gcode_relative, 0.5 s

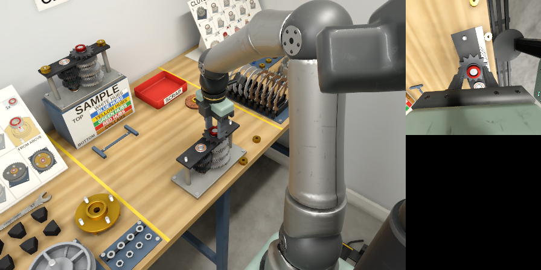R 431 -178 145, 0 0 -100, -99 17 0, 44. Base. Camera -32 361 816, 49 -52 -70, -75 -66 -3

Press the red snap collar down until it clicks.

G91 G1 X0.0 Y0.0 Z4.8
